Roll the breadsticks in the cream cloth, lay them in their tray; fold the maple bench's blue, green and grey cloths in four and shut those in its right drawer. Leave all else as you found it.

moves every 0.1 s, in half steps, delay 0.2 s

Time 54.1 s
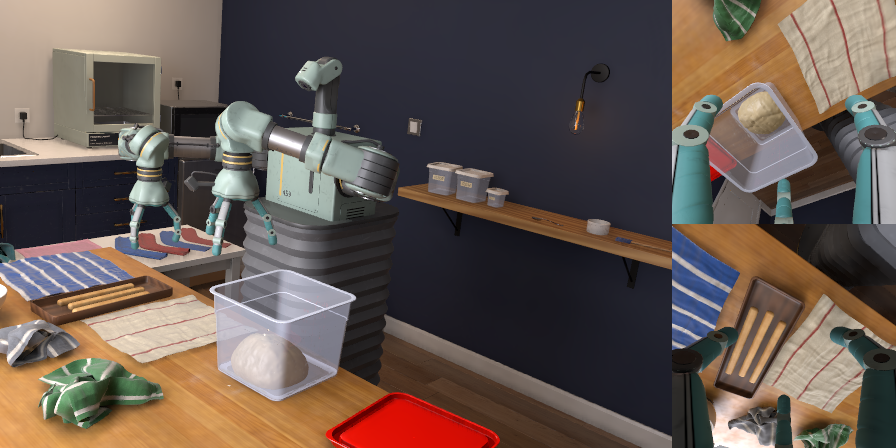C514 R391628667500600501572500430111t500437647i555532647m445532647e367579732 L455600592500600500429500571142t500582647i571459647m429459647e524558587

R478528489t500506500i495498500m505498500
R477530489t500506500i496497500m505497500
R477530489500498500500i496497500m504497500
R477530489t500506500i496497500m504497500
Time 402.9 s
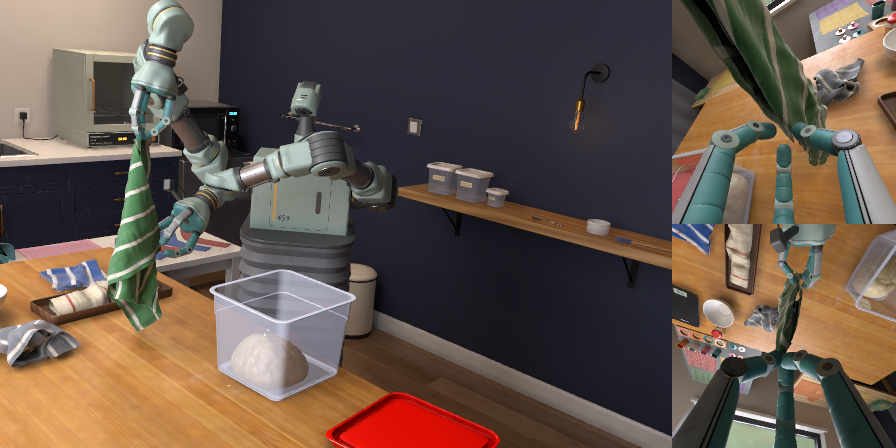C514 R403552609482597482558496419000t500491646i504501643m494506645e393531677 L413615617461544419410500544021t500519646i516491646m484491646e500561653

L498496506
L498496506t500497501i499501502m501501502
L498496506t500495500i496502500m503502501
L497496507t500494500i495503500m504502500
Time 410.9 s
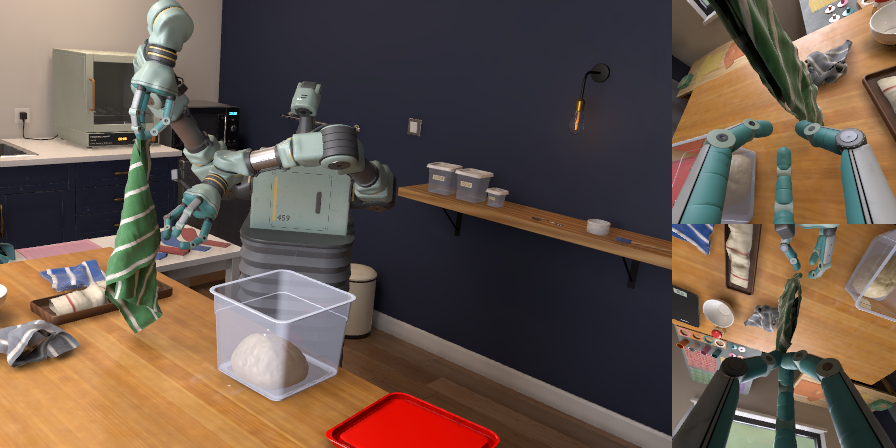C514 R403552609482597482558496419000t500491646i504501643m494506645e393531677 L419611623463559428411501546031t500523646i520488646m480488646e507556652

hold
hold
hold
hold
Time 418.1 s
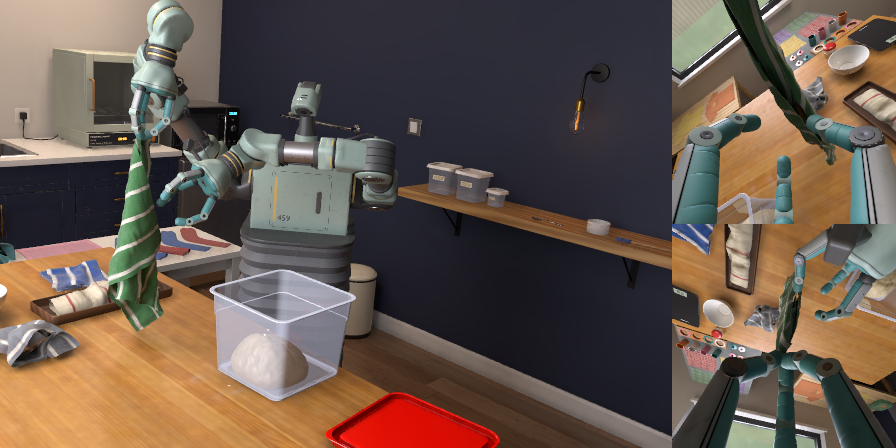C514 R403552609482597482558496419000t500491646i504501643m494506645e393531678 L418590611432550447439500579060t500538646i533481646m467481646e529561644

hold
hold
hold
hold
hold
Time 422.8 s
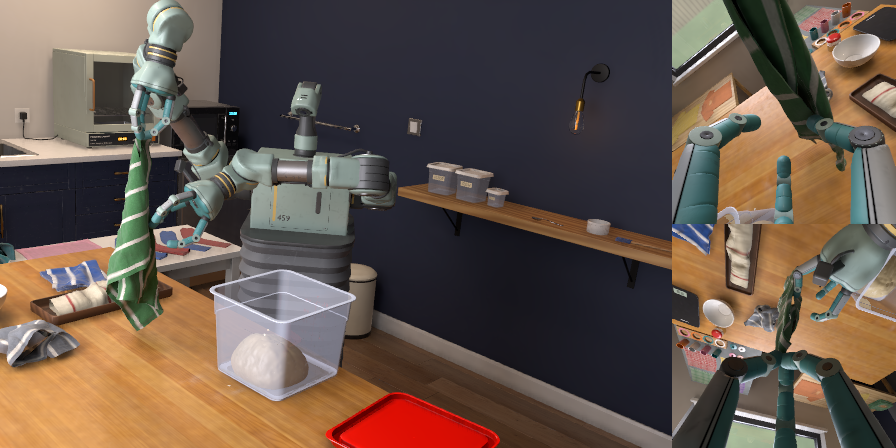C514 R403552609482597482558496419000t500491646i504501643m494506645e393531678 L416601606432551447438500578060t500538646i533481646m467481646e526569641

L516484530500496500500
L510478528500494500500
L503472525500494500500
L497466525
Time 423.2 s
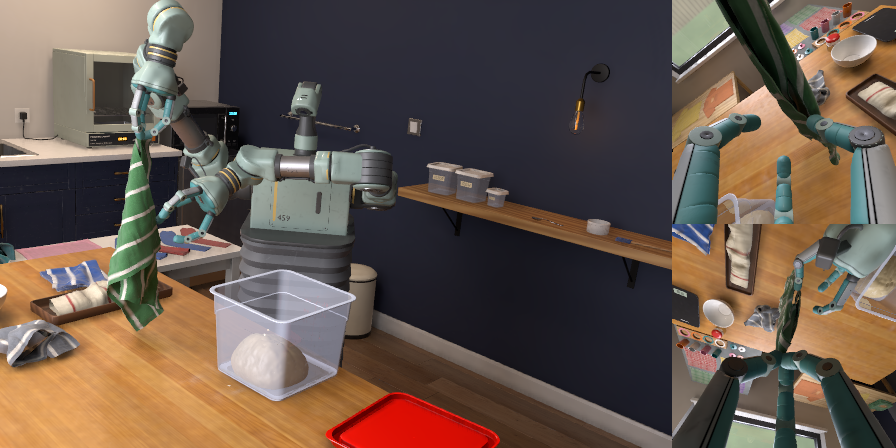C514 R403552609482597482558496419000t500491646i504501643m494506645e393531678 L418599611434551445436500577060t500538646i533481646m467481646e527566642

L493464523500496500500
L494462521500496500500
L494468519500496500500
L497478514
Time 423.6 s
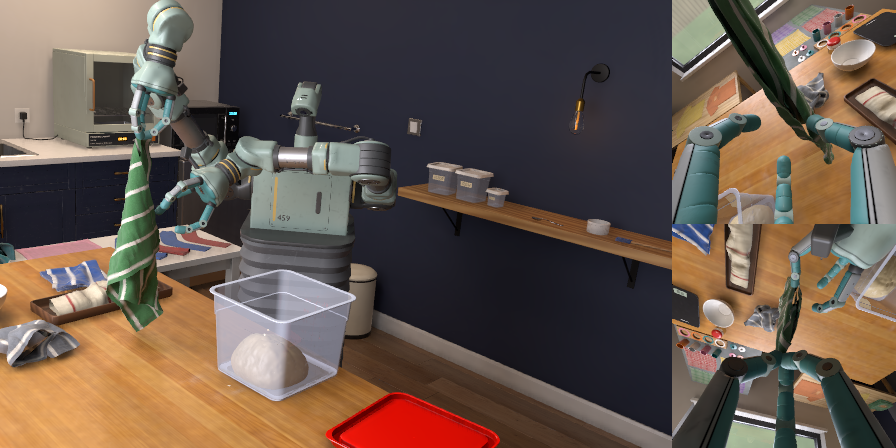C514 R403552609482597482558496419000t500491646i504501643m494506645e393531678 L417594614435551443434500575060t500538646i533481646m467481646e525561644

hold
hold
hold
hold
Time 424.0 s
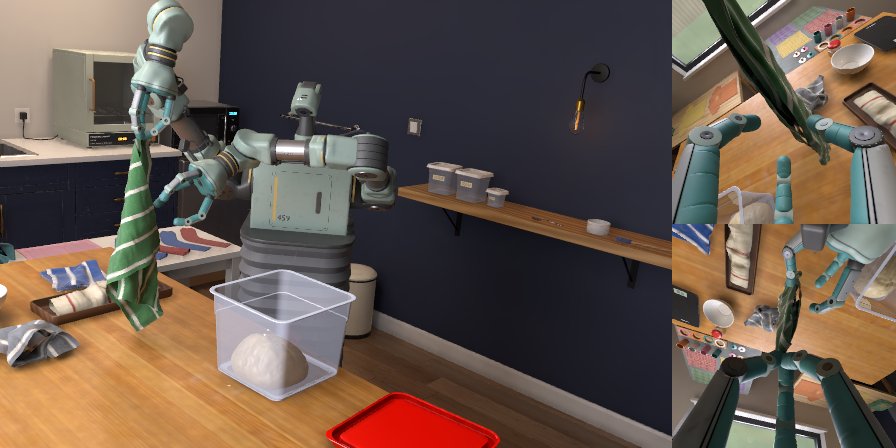C514 R403552609482597482558496419000t500491646i504501643m494506645e393531677 L416592615436551443433499575060t500538646i533481646m467481646e524559645

hold
hold
hold
hold
hold
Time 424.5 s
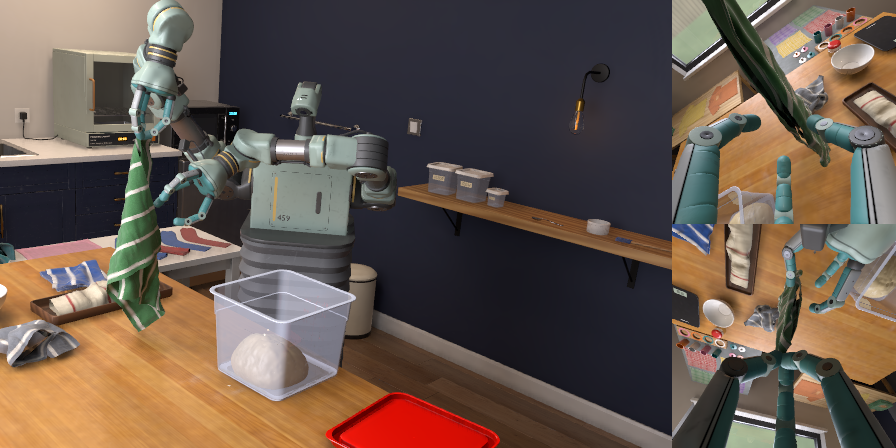C514 R403552609482597482558496419000t500491646i504501643m494506645e393531677 L416592615436551443433500575060t500538646i533481646m467481646e524559645

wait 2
L501496498
L499494491
L498494484
L496494477
L496494473
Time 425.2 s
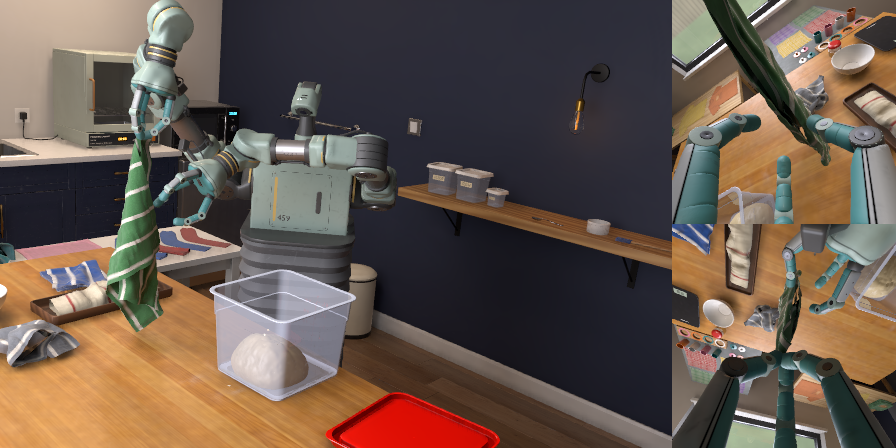C514 R403552609482597482558496419000t500491646i504501643m494506645e393531677 L416591614436551443433500575060t500538646i533481646m467481646e524559645

L494494472
L493492469
L492492471
L493494474
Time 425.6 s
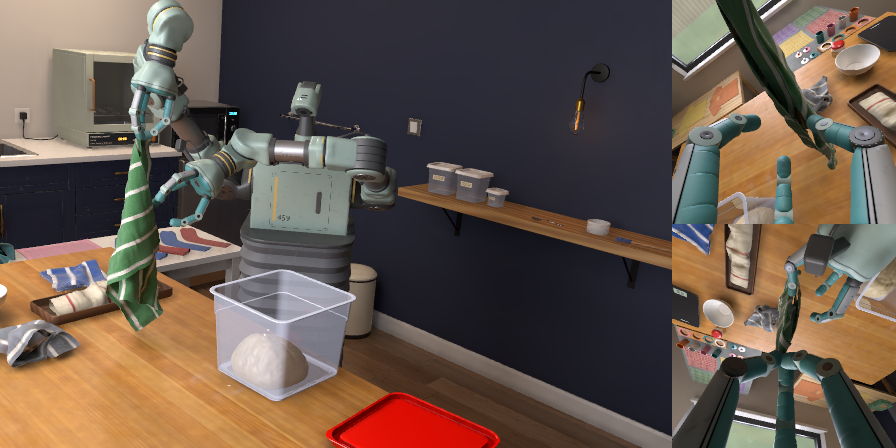C514 R403552609482597482558496419000t500491646i504501643m494506645e393531677 L415591610436551443433499574060t500538646i533481646m467481646e523561645

L495494479
L497496481
L498496484
L499500487
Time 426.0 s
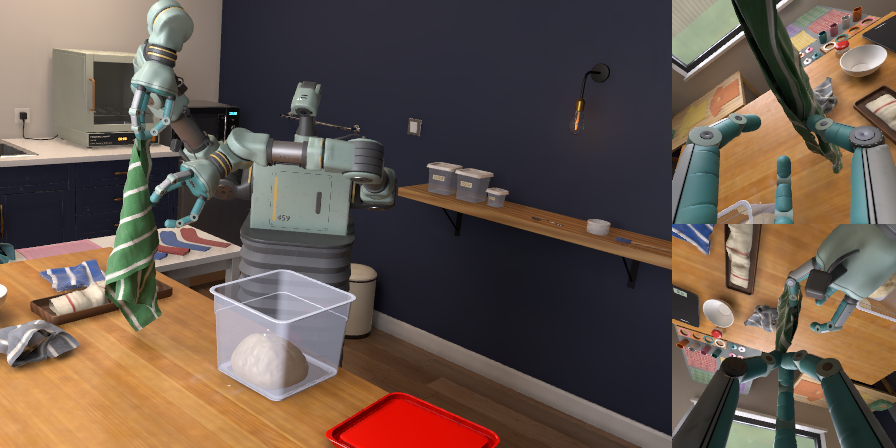C514 R403552609482597482558496419000t500491646i504501643m494506645e393531678 L413590605436551443433499575060t500538646i533481646m467481646e521562644

L498500488
L500502489
L499502491
L500502494
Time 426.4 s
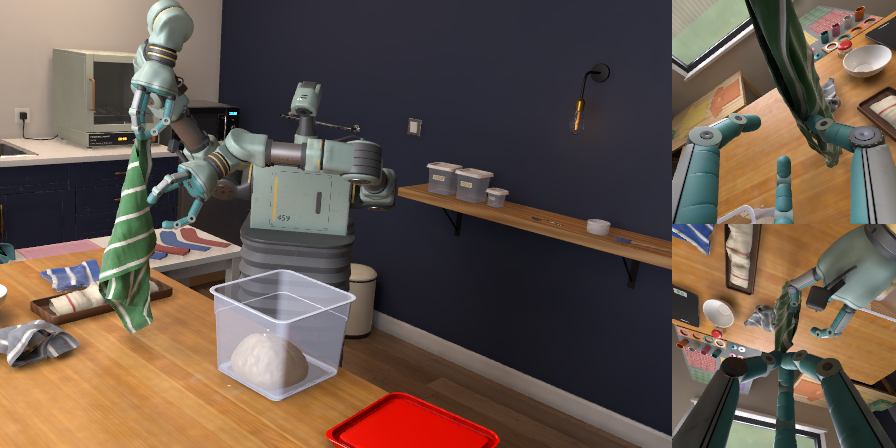C514 R403552609482597482558496419000t500491646i504501643m494506645e393531678 L413591602436551443433500575060t500538646i533481646m467481646e520563644

L500500496
hold
hold
hold
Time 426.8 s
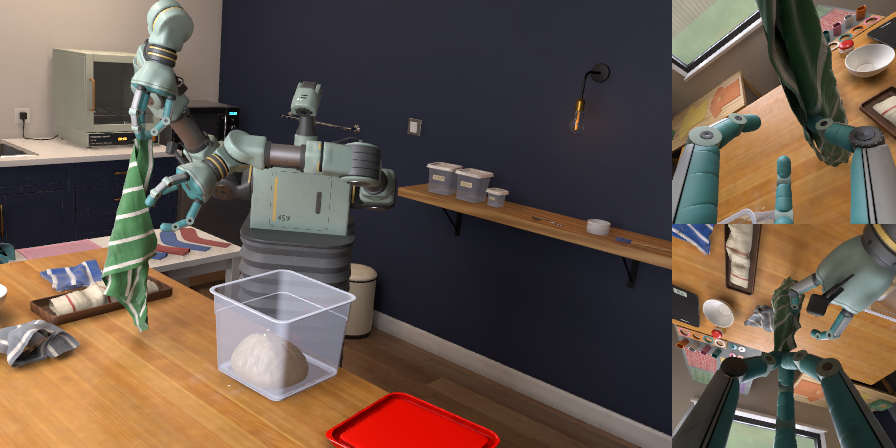C514 R403552609482597482558496419000t500491646i504501643m494506645e393531678 L412591601436551443433499575060t500538646i533481646m467481646e520564644

hold
hold
hold
hold
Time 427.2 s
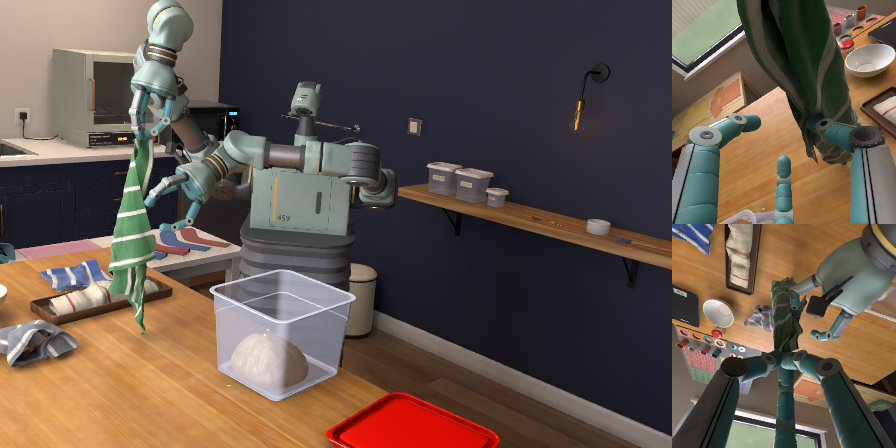C514 R403552609482597482558496419000t500491646i504501643m494506645e393531678 L412591601436551443433500575060t500538646i533481646m467481646e520564644

hold
hold
hold
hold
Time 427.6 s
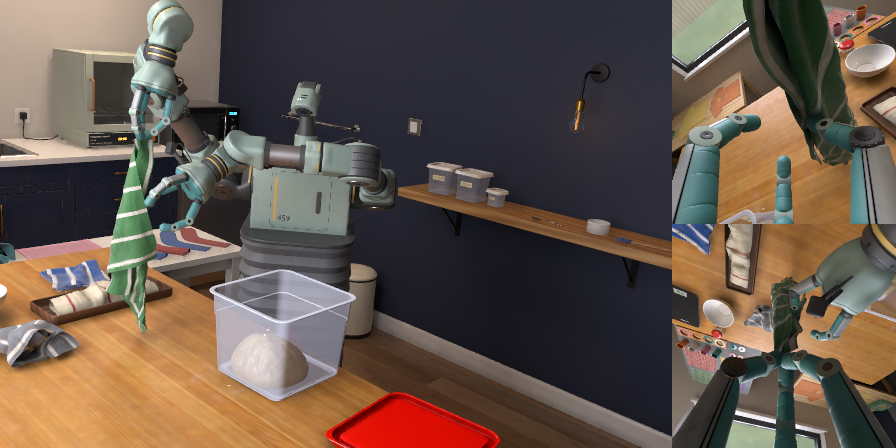C514 R403552609482597482558496419000t500491646i504501643m494506645e393531678 L412591601436551443433500575060t500538646i533481646m467481646e520564644

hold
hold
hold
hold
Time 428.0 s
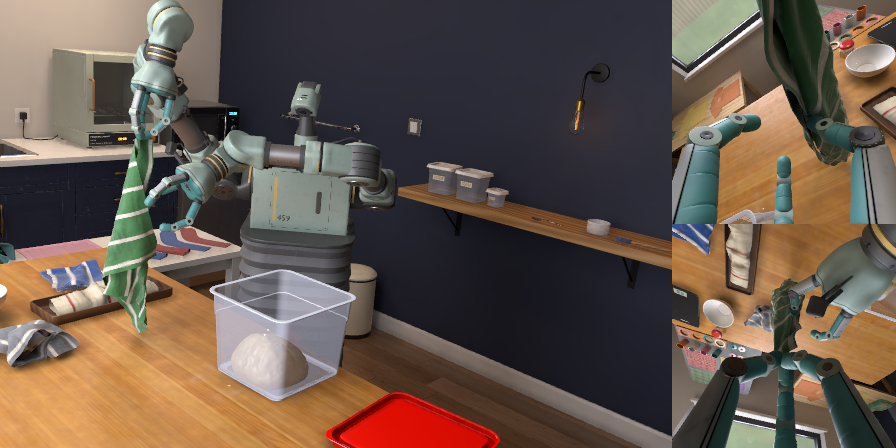C514 R403552609482597482558496419000t500491646i504501643m494506645e393531678 L412591601436551443433500575060t500538646i533481646m467481646e520564644

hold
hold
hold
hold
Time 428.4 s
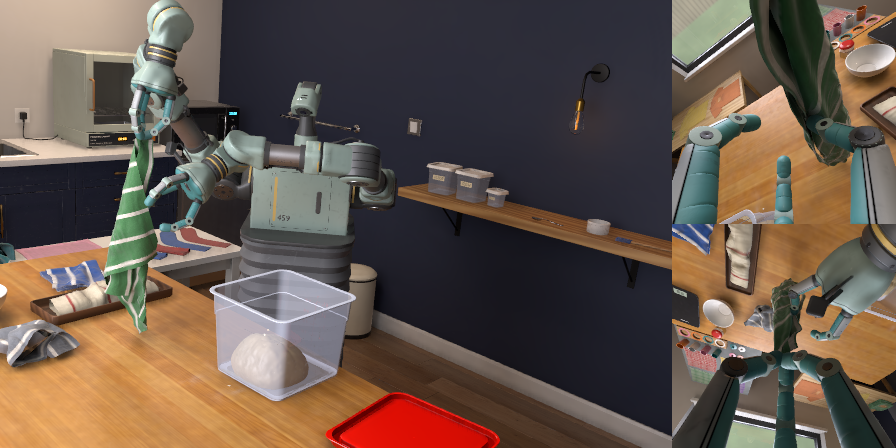C514 R403552609482597482558496419000t500491646i504501643m494506645e393531678 L412591601436551443433500575060t500538646i533481646m467481646e520564644

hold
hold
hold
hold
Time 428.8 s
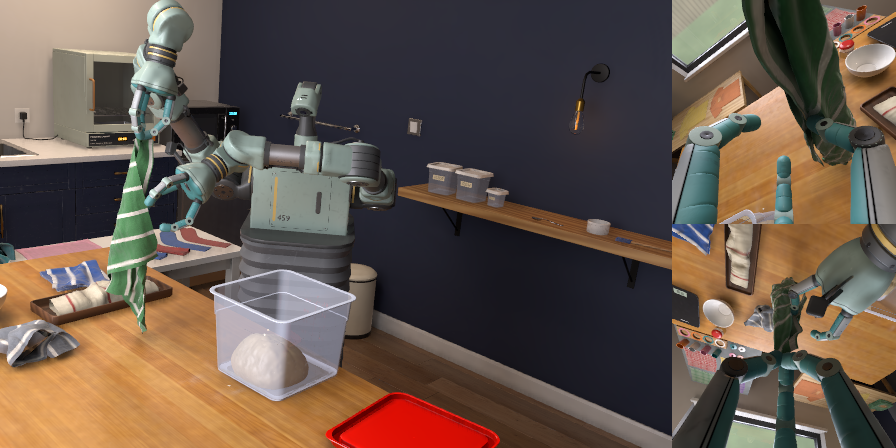C514 R403552609482597482558496419000t500491646i504501643m494506645e393531678 L412591601436551443433500575060t500538646i533481646m467481646e520564644

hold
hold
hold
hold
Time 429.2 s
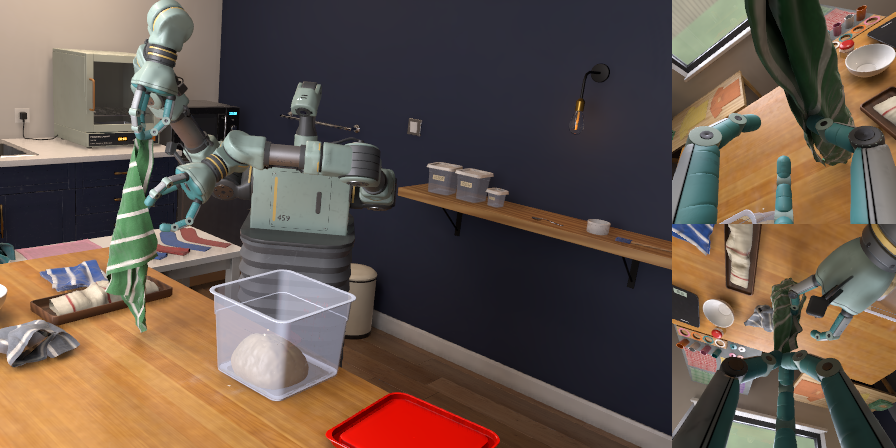C514 R403552609482597482558496419000t500491646i504501643m494506645e393531678 L412591601436551443433500575060t500538646i533481646m467481646e520564644

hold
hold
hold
L505498509i499500500
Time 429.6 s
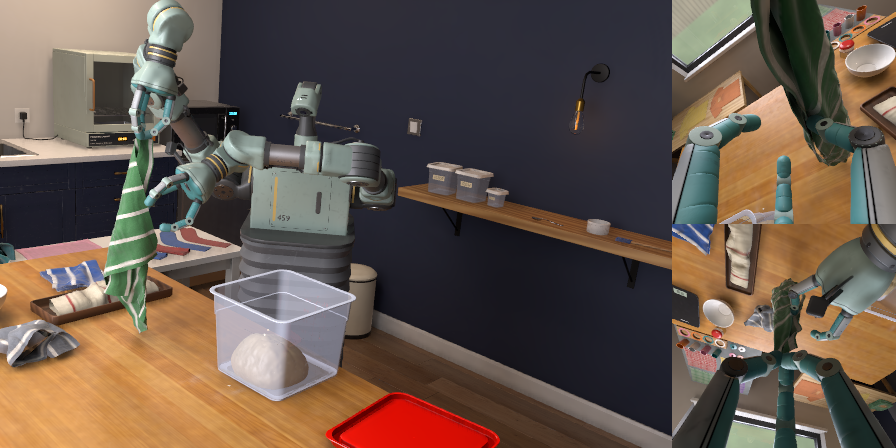C514 R403552609482597482558496419000t500491646i504501643m494506645e393531678 L412591601436551443433500575060t500538646i533481646m467481646e520564644

L509498516500498500500
L512500524t500496499i495503499m505503499
L513502531t500498500i499501500m501501500
L514502536500498500500t500497499i496503499m504502499
L514504540500496500500t500501501i500500501m499500501
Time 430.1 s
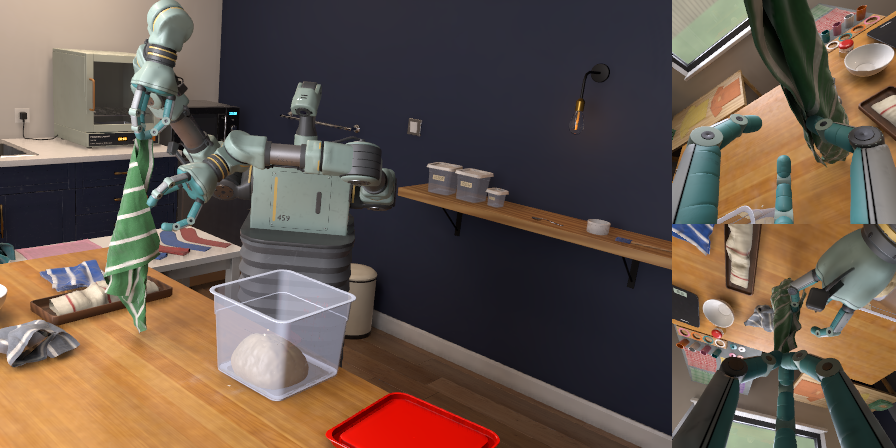C514 R403552609482597482558496419000t500491646i504501643m494506645e393531678 L413592603436551442433500574054t500535646i530482646m470483646e521563644

L513504542t500500501
L515508543500494500500t500498501i499500501m501501501
L515512545500492500500t500497499i495503499m505503499
L514518546500486500500t500497500i497502500m503502500
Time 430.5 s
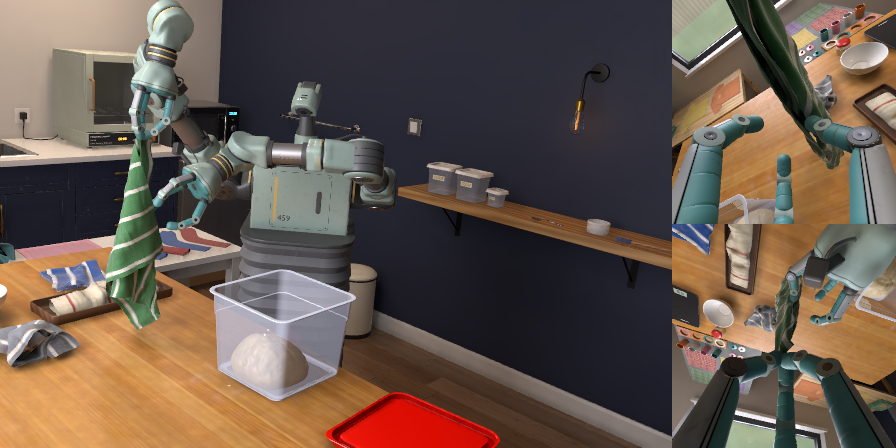C514 R403552609482597482558496419000t500491646i504501643m494506645e393531678 L415593609437551441431500573054t500535647i530483647m469483647e522561645

L512528550500480500500t500497499i497502499m503501499
L512536552500476500500t500494499i493504498m507504498
L511540549500474500500t500499500i499500500m501500500
L506540543500472500500t500498499i496502499m503502499
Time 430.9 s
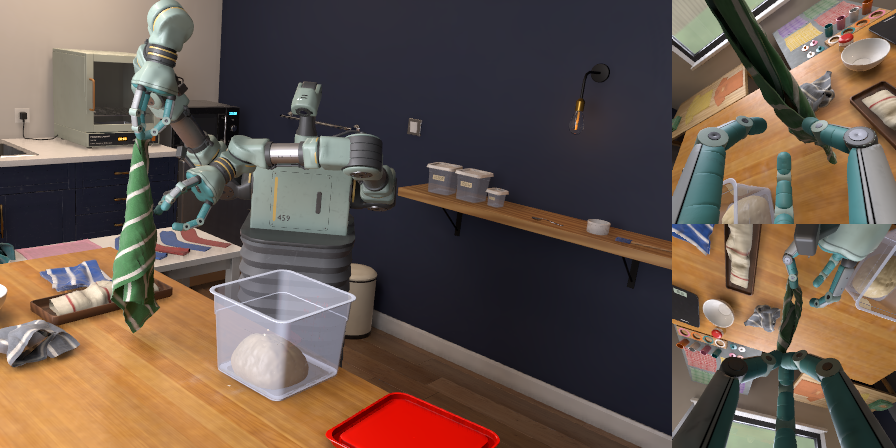C514 R403552609482597482558496419000t500491646i504501643m494506645e393531677 L417597617443551435425500566043t500530646i525486646m475485646e519558646

L501540535500472500500t500499501i500500501m500500501
L497538529500472500500t500497501i498502501m502501501
L495538524500474500500i498502501m502501501
L494534521498476499500t500496500i497502500m503502500
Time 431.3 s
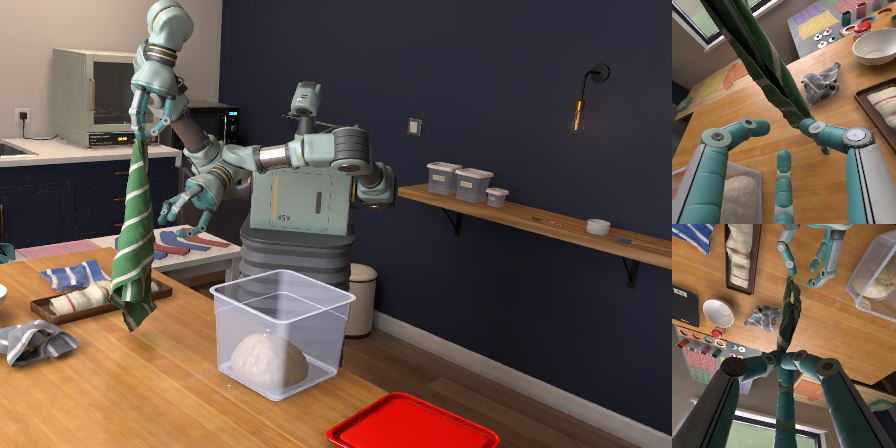C514 R403552609482597482558496419000t500491646i504501643m494506645e393531677 L417604622454551428416499554038t500528646i523487646m476486646e511557650

L493530517498480499500t500495500i496502500m504502500
L494522515498484499500t500497500i499500500m502501500
L498514510500490500500t500497499i495503499m505503499
L502506507500494500500t500498500i499501500m502501500
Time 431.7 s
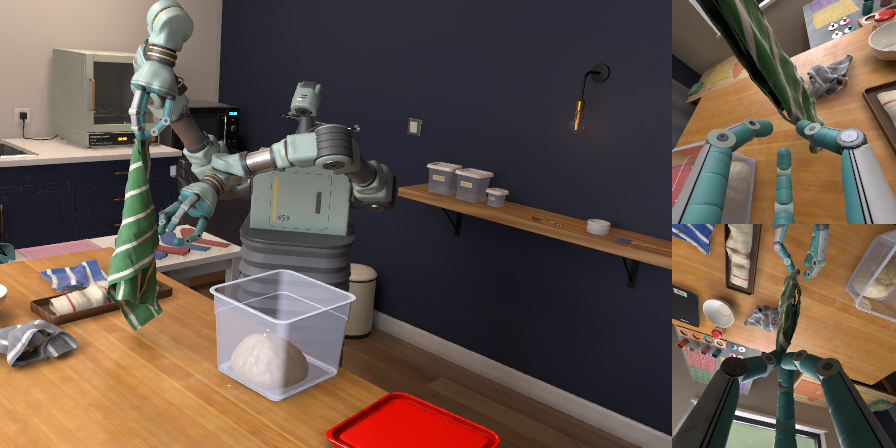C514 R403552609482597482558496419000t500491646i504501643m494506645e393531677 L416610625463551422410500543030t500523647i519489646m480488646e502557654

Lt500497499i496502499m504502499
Lt500499501i501499501m500500501
hold
hold
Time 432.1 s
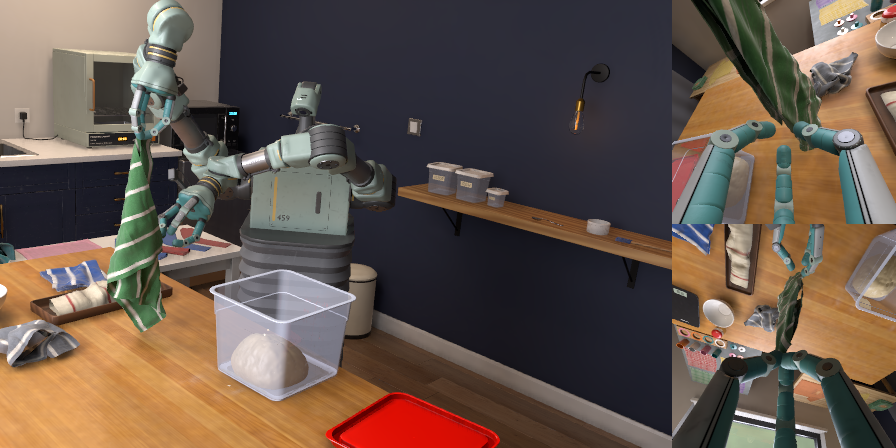C514 R403552609482597482558496419000t500491646i504501643m494506645e393531677 L416611625465551421409500541024t500520646i517490646m483490646e500557655

hold
hold
hold
hold
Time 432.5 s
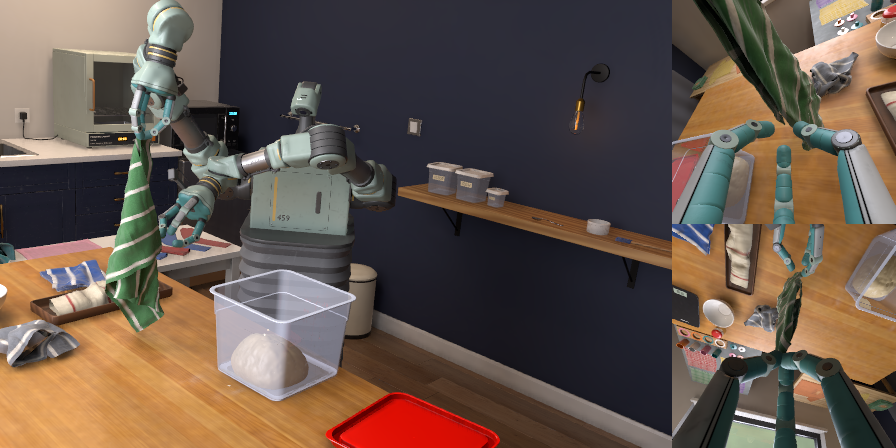C514 R403552609482597482558496419000t500491646i504501643m494506645e393531677 L416611625465551421409500541026t500521647i518489647m482490647e500557655

hold
hold
hold
hold
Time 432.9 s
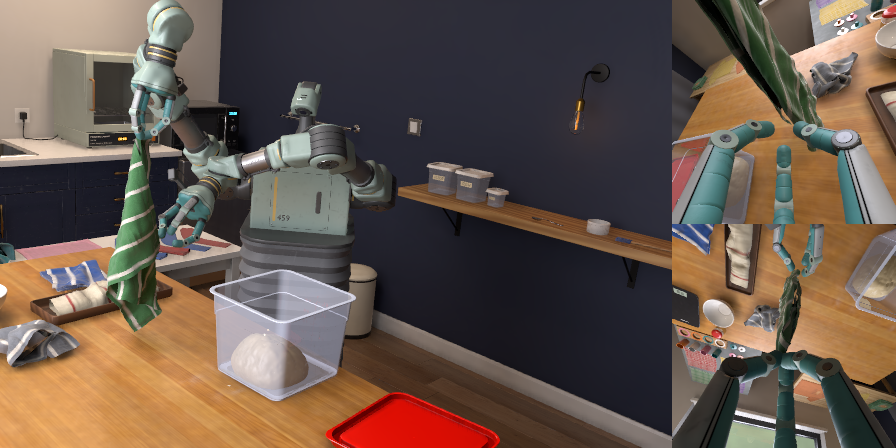C514 R403552609482597482558496419000t500491646i504501643m494506645e393531677 L416611625465551421409500541026t500521647i518489647m482490647e500557655

hold
hold
hold
R503496503498504499500
R503496503498508499500 L504498500
